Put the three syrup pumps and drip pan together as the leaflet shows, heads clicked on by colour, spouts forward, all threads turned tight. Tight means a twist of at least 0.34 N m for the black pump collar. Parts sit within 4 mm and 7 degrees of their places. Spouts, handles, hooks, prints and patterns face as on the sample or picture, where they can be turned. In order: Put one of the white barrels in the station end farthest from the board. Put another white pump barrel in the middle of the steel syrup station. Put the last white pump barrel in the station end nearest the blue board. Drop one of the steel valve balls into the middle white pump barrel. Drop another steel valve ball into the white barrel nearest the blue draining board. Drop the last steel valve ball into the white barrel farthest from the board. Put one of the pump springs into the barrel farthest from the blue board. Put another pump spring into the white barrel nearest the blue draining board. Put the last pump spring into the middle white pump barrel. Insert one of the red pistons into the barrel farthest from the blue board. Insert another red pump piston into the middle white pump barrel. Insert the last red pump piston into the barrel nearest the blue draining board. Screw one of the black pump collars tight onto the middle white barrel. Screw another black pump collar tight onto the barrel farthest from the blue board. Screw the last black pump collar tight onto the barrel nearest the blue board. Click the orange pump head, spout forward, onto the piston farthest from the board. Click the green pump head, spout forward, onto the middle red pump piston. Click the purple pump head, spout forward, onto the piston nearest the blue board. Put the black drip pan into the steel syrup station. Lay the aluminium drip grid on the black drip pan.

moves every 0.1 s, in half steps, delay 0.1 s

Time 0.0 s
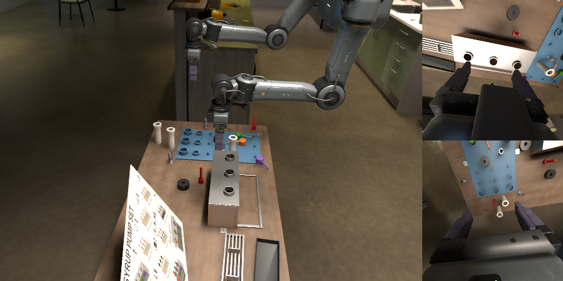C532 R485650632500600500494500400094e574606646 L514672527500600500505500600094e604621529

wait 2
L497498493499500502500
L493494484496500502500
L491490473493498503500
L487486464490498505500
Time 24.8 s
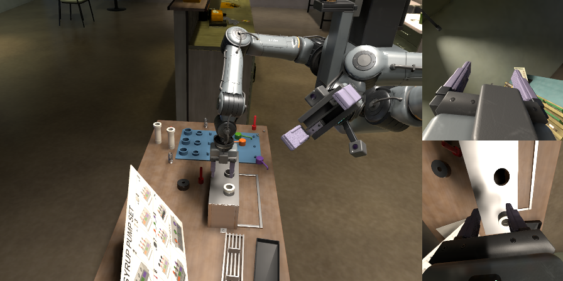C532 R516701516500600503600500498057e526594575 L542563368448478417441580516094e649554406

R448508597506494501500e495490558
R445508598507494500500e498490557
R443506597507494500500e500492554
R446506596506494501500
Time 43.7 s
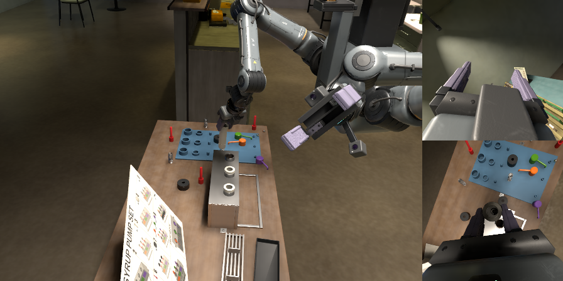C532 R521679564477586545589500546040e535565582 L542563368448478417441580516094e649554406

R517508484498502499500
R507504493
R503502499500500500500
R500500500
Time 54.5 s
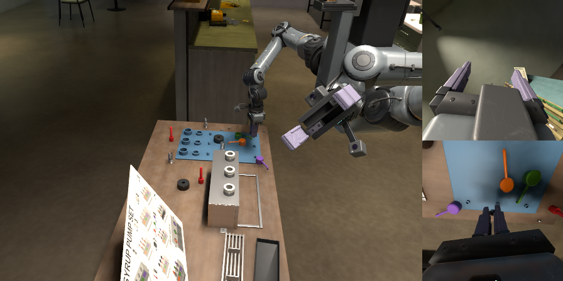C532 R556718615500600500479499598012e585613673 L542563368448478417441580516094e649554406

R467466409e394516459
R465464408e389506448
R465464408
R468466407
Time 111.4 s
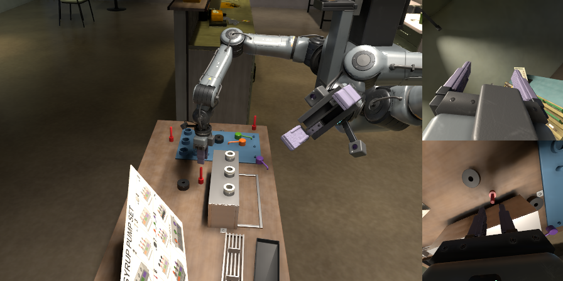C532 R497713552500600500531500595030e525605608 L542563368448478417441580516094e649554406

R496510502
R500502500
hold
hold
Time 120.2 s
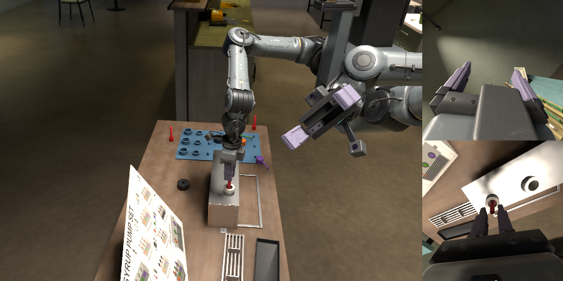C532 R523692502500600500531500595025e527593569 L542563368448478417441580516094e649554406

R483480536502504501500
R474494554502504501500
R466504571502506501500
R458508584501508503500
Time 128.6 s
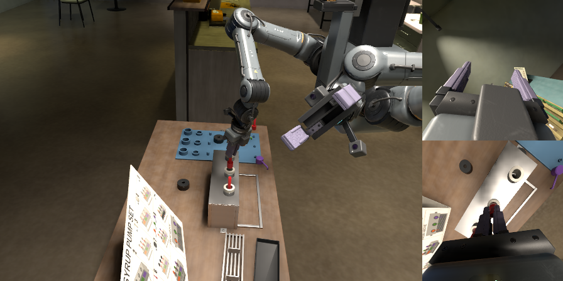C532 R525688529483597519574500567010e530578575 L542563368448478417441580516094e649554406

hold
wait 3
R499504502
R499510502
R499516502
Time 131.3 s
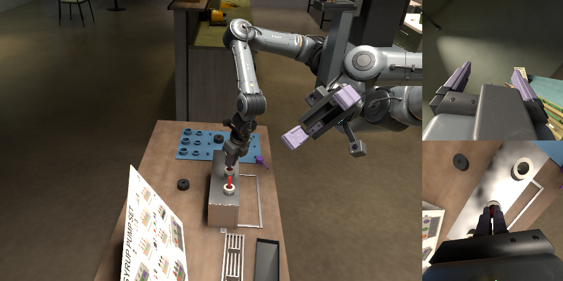C532 R525699529483597519574500567010e528587572 L542563368448478417441580516094e649554406

hold
hold
hold
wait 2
R500494500
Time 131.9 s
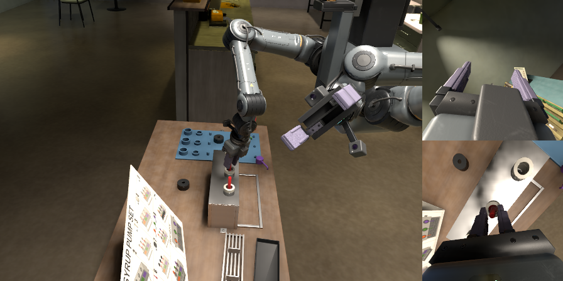C532 R525700529483597519574500567024e528587572 L542563368448478417441580516094e649554406

R500484500
R501468503e506472506
R501450503
R502448508500500500505
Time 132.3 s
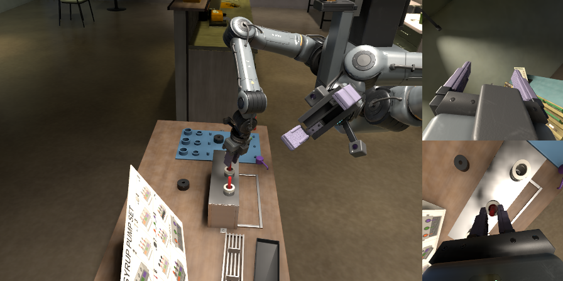C532 R525694529483597519574500567024e529581574 L542563368448478417441580516094e649554406

R505464522
R511480540499498497500
R516492559
R521502576499498497500
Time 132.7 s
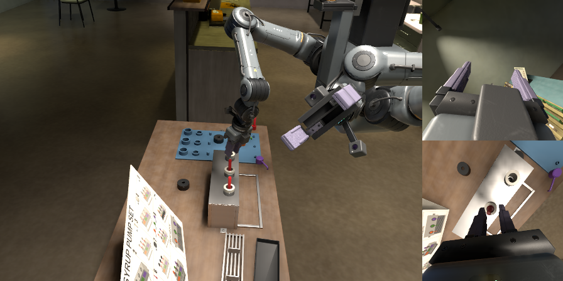C532 R527687535484597519574500568029e529577583 L542563368448478417441580516094e649554406

R526510591498496496500e501490583
R530516600496494495500
R531520603496494495500
R531520599496494495500e511526617
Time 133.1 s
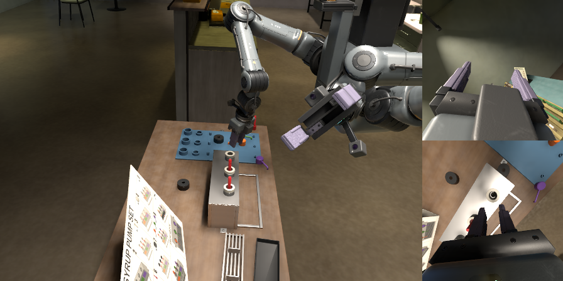C532 R532689553485598516572499570029e529576598 L542563368448478417442580516094e649554406

R529522598496494495500e519540622
R529524602498494496500e532542628
R529522602498494496500e549552638
R529522602498496496500
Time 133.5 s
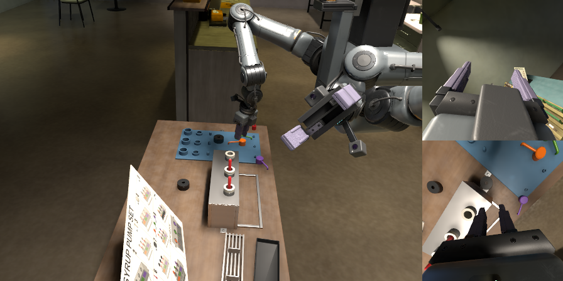C532 R538694575488598512568499573029e534583625 L542563368448478417442580516094e649554406

R530524600496496495500e592556636
R530522600496494495500e616558632
R531522603498494496500e637556621
R528522599498496496500e651558602
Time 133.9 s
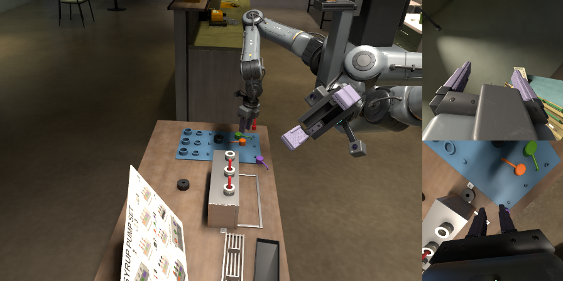C532 R545700600491599509565499576029e562599662 L542563368448478417442580516094e649554406

R529522595498496496500
R529524595498494496500
R529524598498494496500e663556536
R531522599498496496500e642522517
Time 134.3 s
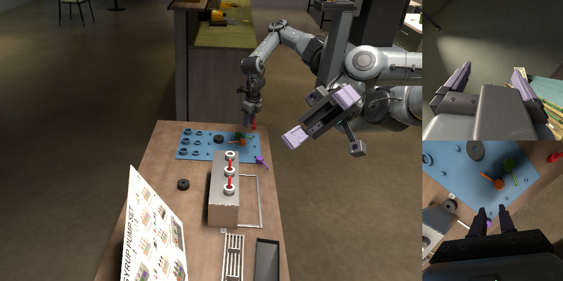C532 R551704619493600507562499578029e589610674 L542563368448478417442580516094e649554406

R532522604498496496500e621490506
R528522604498494496500e599484500
R529522602498494496500e581488494
R528520599497494498500e570494489
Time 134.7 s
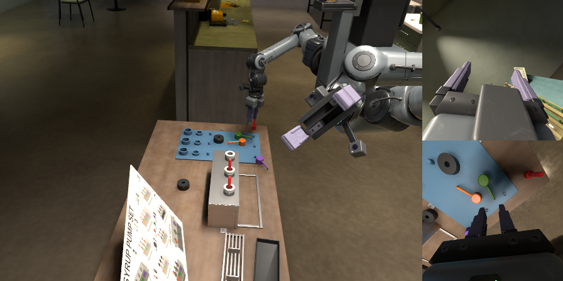C532 R557709642496600504559499580029e616611676 L542563368448478417442580516094e649554406

R529522598497494498500e554498488
R526520588498494496500e535498493
R521516574498496496500e519498495
R515512556
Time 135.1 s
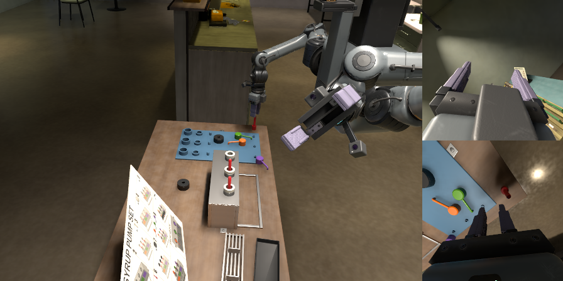C532 R564714665499600501556500583029e629610674 L542563368448478417442580516094e649554406

R511508535500498500500
R506504518500498500500
hold
hold
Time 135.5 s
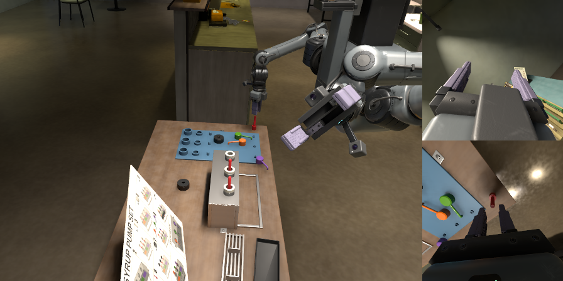C532 R566715672500600500555500584029e630610673 L542563368448478417441580516094e649553406

hold
hold
hold
R498508499
R498516499
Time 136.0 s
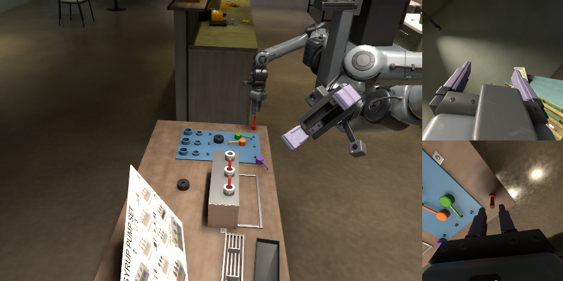C532 R566716672500600500555500584029e630610673 L542563368448478417441580516094e649553406

R498524499
R498530499
R499534502e482512503
R500534500
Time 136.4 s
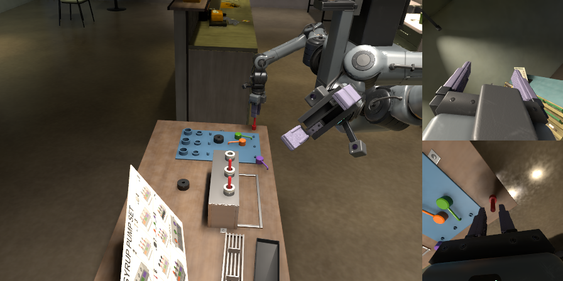C532 R566721672500600500555500584029e627610674 L542563368448478417441580516094e649553406

R500526500
R500516500
R500508500
hold
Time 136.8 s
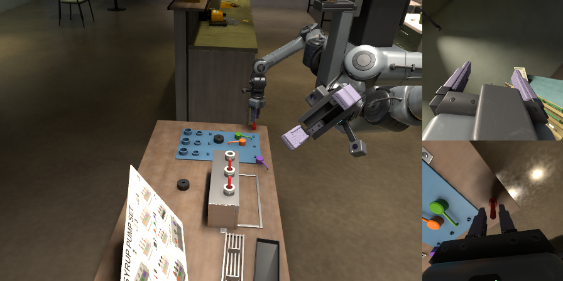C532 R565726672500600500555500584029e624612675 L542563368448478417441580516094e649554406

hold
R500500500500500500478
hold
hold
hold
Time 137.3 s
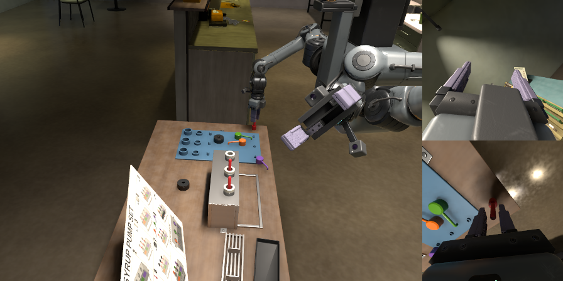C532 R566727672500600500555500584025e624612675 L542563368448478417441580516094e649554406

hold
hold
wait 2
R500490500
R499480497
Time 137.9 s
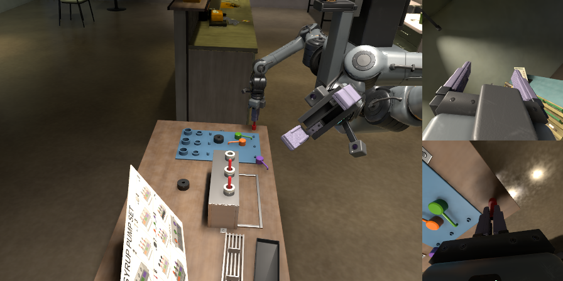C532 R566727672500600500555500584010e624612675 L542563368448478417441580516094e649554406

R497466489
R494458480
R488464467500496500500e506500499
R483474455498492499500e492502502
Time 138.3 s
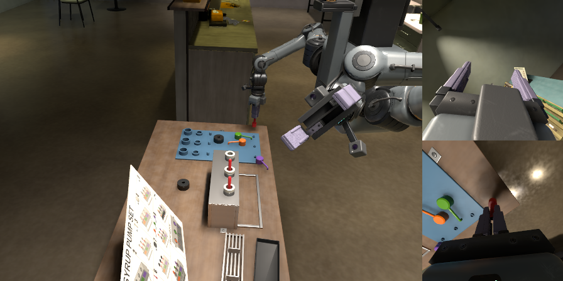C532 R565720669500600500555500584011e627610674 L542563368448478417441580516094e649554406

R478476437498490499500e476502504
R473474422500490500504e464502506
R469472413500488500504e451500507
R469470408500488500500e444502508
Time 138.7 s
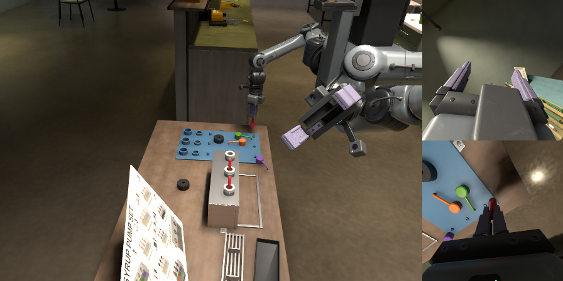C532 R560714656500600500549500587010e623611675 L542563368448478417441580516094e649554406

R469468406500488500500e429498506
R469468408501488498500e416500503
R468468407498488499500
R468470407498488499500
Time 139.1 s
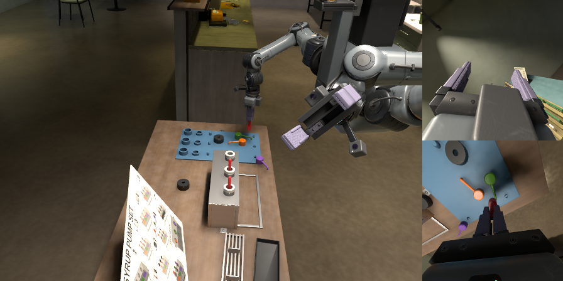C532 R552706633500600501539499592010e602610676 L542563368448478417441580516094e649554406

R468470407500488500500
R469468406500488500500
R469468406498488499500
R468468407500488500500
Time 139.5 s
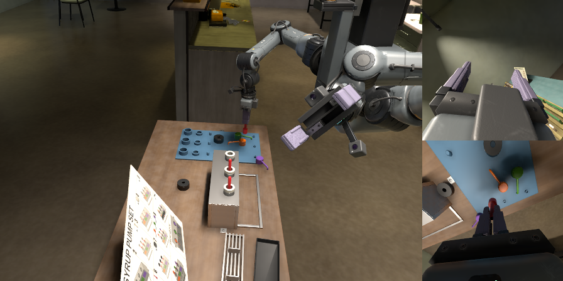C532 R546700615500600500532500595010e584608673 L542563368448478417441580516094e649554406

R469468406500488500500e389476444
R469470406498488499500e394462432
R468470407498486499500e402450426
R468468407500486500500e410448417
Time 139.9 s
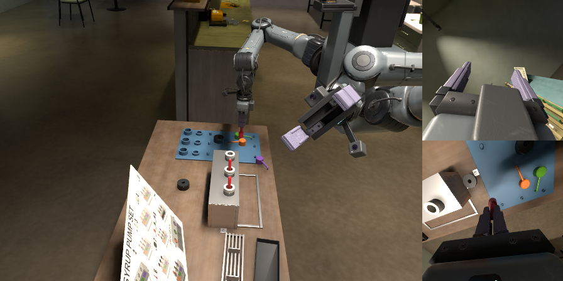C532 R539692591500600500522500598010e554600656 L542563368448478417441580516094e649553406

R468470407500486500500e421452414
R469472406500486500500e432446409
R468476410500488500500e444454412
R470484418500492500500e455476423
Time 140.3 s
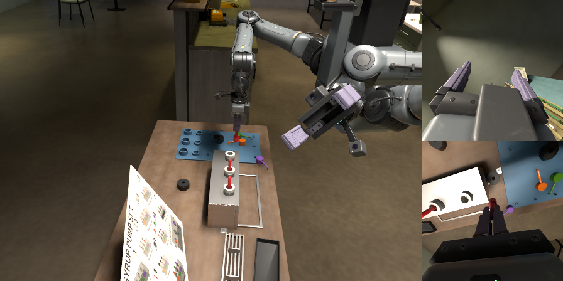C532 R532686573500600501512499599010e541591640 L542563368448478417441580516094e649553406

R478498433497494501500e468492438
R483512447497494501500e475504449
R489518468500496500500
R493514484
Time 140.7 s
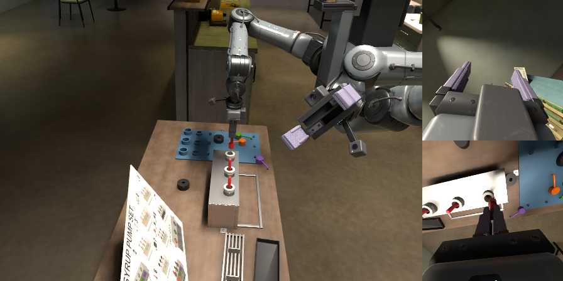C532 R527686558500600500506500600010e533588625 L542563368448478417441580516094e649554406

hold
R500502500
hold
hold
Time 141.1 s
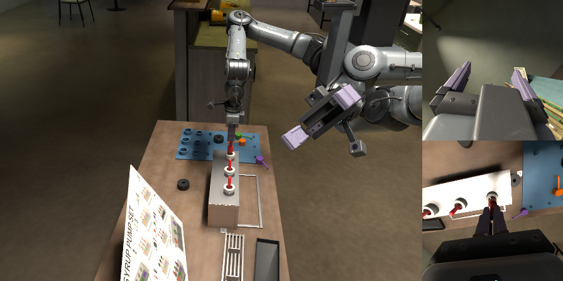C532 R526688556500600500506500600010e531589623 L542563368448478417441580516094e649554406

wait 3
R500504500
R500510500
R500516500
R498518499
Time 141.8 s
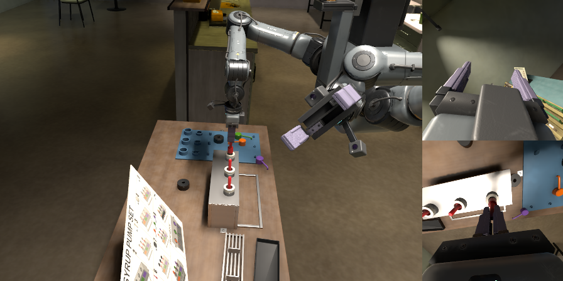C532 R526689556500600500506500600010e531590623 L542563368448478417441580516094e649554406

R500516500
R500514500
R500510500
hold
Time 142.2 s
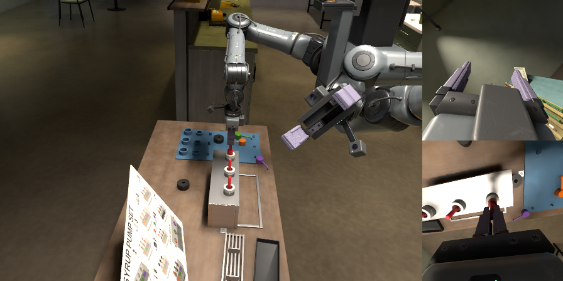C532 R526692556500600500506500600010e530592622 L542563368448478417441580516094e649554406

hold
R500514500
R500524500
R500534500
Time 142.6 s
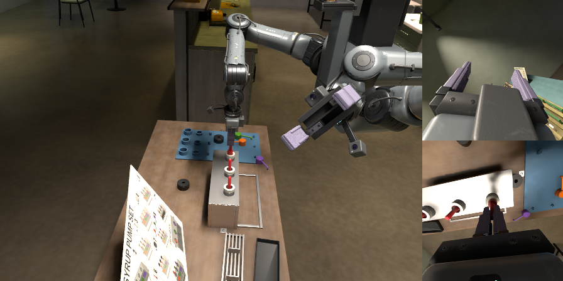C532 R526694556500600500506500600010e530593622 L542563368448478417441580516094e649554406

R500540500
R500536500
R502526501
hold
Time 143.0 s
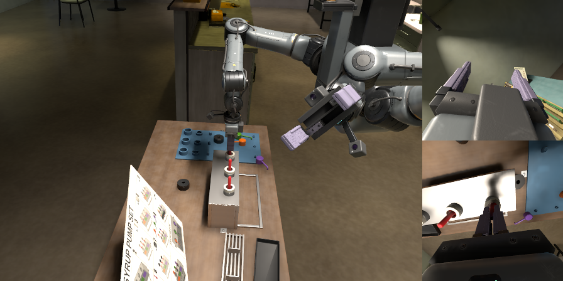C532 R526699556500600500506500600011e529597621 L542563368448478417441580516094e649554406

R502510501
R502506501
R500502500
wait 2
R500502500500500500514
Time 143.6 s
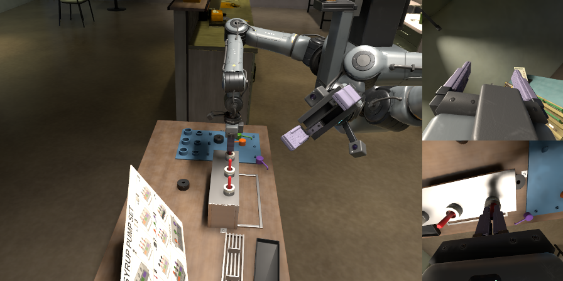C532 R526699556500600500506500600010e529597621 L542563368448478417441580516094e649554406

hold
hold
hold
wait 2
R500494500
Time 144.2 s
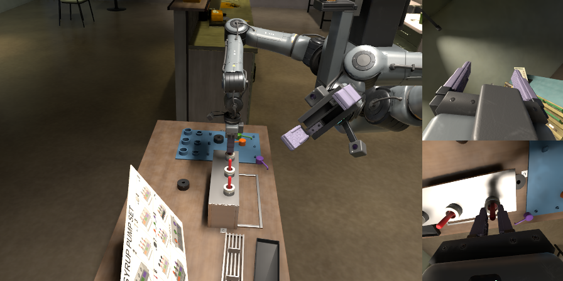C532 R526700556500600500506500600024e529597621 L542563368448478417441580516094e649554406

R500486500
R499472502
R500456504e509468505
R500456504500496500540
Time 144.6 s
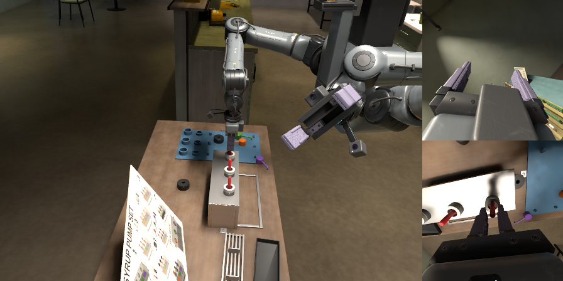C532 R526696556500600500506500600024e530595622 L542563368448478417441580516094e649554406

R499470509500492500540
R500482512498484499540
R500490516498474499540
R496494521500468500540
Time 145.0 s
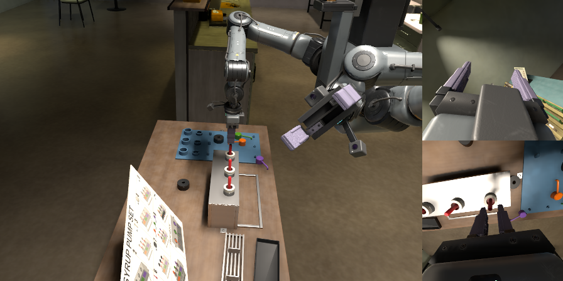C532 R526689558500600500499500600024e532590625 L542563368448478417441580516094e649554406

R497498524499464502535
R496502526497464501500
R498502527498464499500
R498504527498464499500
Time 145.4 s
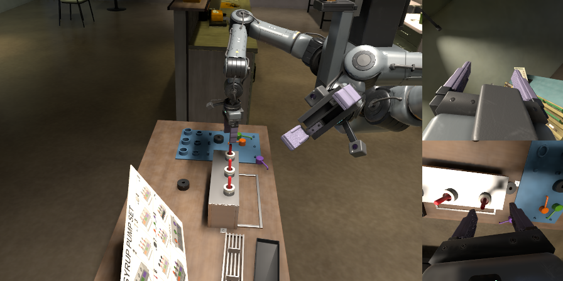C532 R525689564500600498470502595072e536590632 L542563368448478417441580516094e649554406

R497506524498464499500
R497508524497466501500e514498520
R497510524497466501500
R498514527500464500500
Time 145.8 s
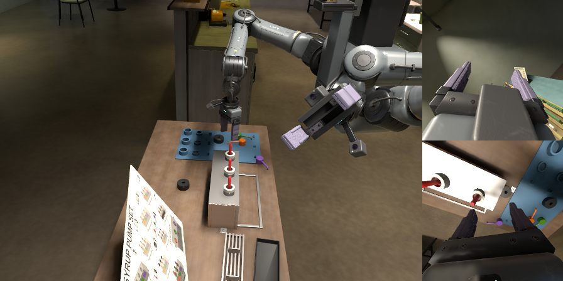C532 R525690568501600497448503585072e538590636 L542563368448478417441580516094e649554406

R497520528499464502500
R497526528497466501500
R498534529497466501500
R498540527497464501500e511532521
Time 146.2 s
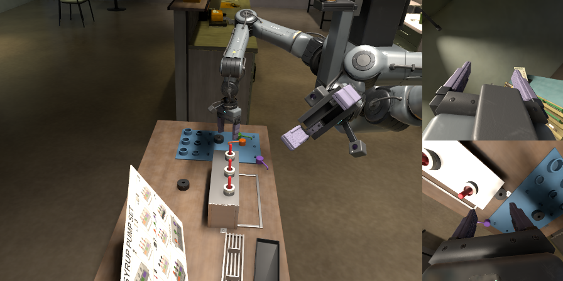C532 R524694575501600496427504568072e541592641 L542563368448478417441580516094e649554406

R496544526499464502500e509538520
R497548524499466502500
R498550522497466501500e509540515
R497558524497466501500e509542515
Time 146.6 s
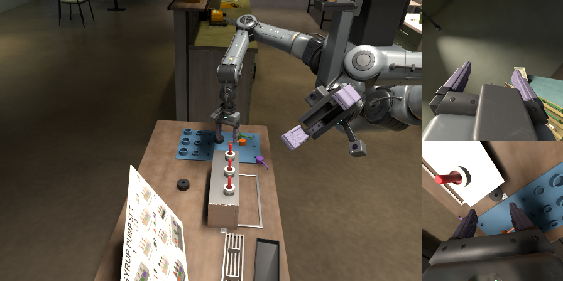C532 R523705581502600495410504543072e543601646 L542563368448478417441580516094e649554406

R497570528498466503500e507540511
R498572527498468503500e509540508
R498566522497472501500e509546508
R498552518497478501500
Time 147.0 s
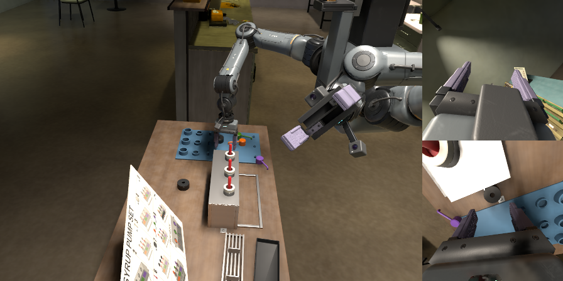C532 R523718586502600494403503522072e545608647 L542563368448478417442580516094e649554406

R497534512499484502500
R499516506
R499506502
R500500500500500500500
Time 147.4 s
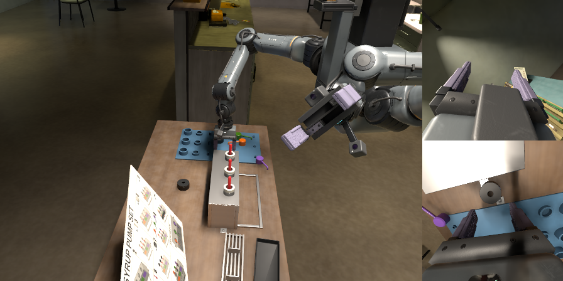C532 R523727589502600493401503510072e545613648 L542563368448478417441580516094e649554406

hold
hold
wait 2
R500504493
R498510485
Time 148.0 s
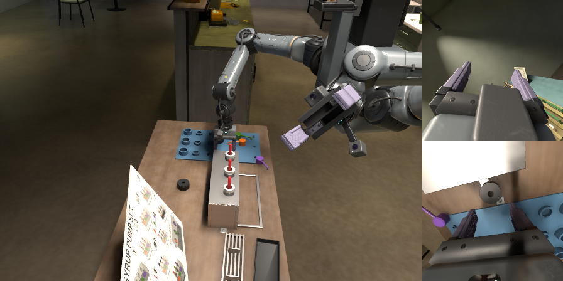C532 R523727589502600493401503510072e545613648 L542563368448478417441580516094e649554406

R498516473
R498518466
R499516471
R498512480
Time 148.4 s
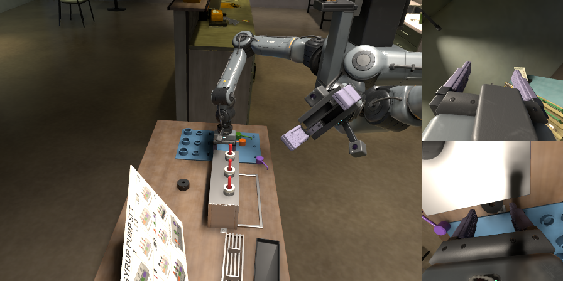C532 R522730582502600493401503510072e541616642 L542563368448478417441580516094e649554406

R501514491
R501518498
R500526500
R501532498
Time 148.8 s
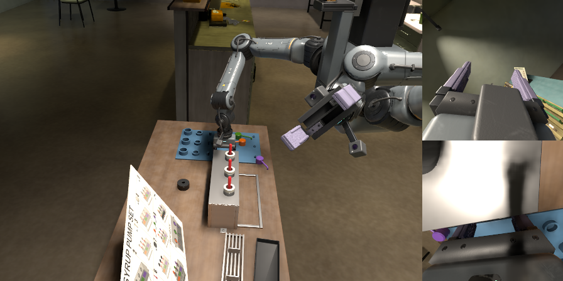C532 R522734581502600494401503510072e540618641 L542563368448478417441580516094e649554406

R501528498
R501520498
R500510500
hold
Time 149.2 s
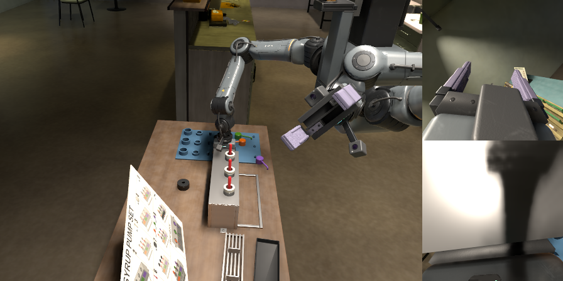C532 R522739580502600493401503510072e539621638 L542563368448478417441580516094e649554406

hold
R500500500500500500473
hold
hold
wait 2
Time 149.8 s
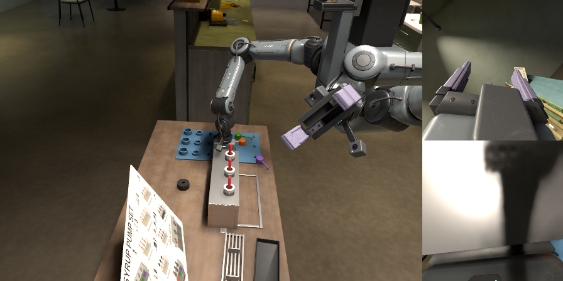C532 R522739580502600493401503510071e539621638 L542563368448478417441580516094e649554406

hold
hold
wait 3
R500490500
R500478500
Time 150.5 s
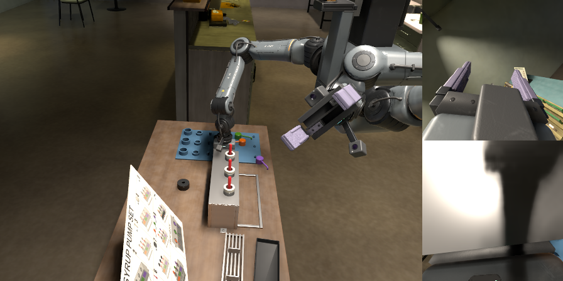C532 R522739580502600493401503510051e539621638 L542563368448478417441580516094e649554406

R500456500
R500436500
R497416501
R498402499e511444523
